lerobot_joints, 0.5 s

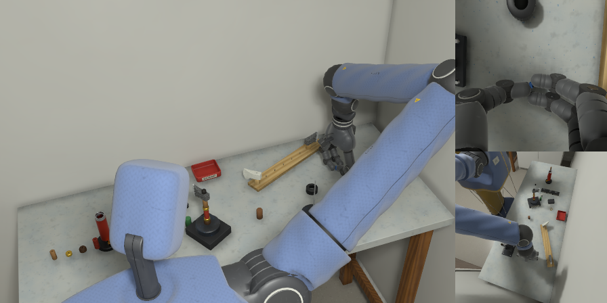R joints -19 123 -2 105 -58 24 108, 607 -687 28, 0 0 -100, 99 17 0, 0, tips 0 -12 158, 15 9 160, -15 6 159. Torso joints 542. Base. Camera -548 7 1211, 74 -21 -64, -32 -95 -5
{"j1.pos": -19.4, "j2.pos": 123.2, "j3.pos": -1.8, "j4.pos": 105.4, "j5.pos": -58.0, "j6.pos": 23.5, "j7.pos": 108.0, "grip.pos": 0, "thumb_x.pos": 0.0, "thumb_y.pos": -12.0, "thumb_z.pos": 158.1, "index_x.pos": 15.2, "index_y.pos": 9.0, "index_z.pos": 160.4, "middle_x.pos": -15.2, "middle_y.pos": 6.0, "middle_z.pos": 159.3, "t1.pos": 541.8, "forward.pos": 0.0, "left.pos": 0.0, "turn_left.pos": 0.0}

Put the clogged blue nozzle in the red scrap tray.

{"j1.pos": -19.1, "j2.pos": 128.3, "j3.pos": 2.3, "j4.pos": 110.0, "j5.pos": -55.7, "j6.pos": 25.4, "j7.pos": 98.2, "grip.pos": 0, "thumb_x.pos": 0.0, "thumb_y.pos": -10.6, "thumb_z.pos": 157.3, "index_x.pos": 15.2, "index_y.pos": 5.1, "index_z.pos": 158.4, "middle_x.pos": -15.2, "middle_y.pos": 6.8, "middle_z.pos": 159.3, "t1.pos": 543.1, "forward.pos": 0.0, "left.pos": 0.0, "turn_left.pos": 0.0}
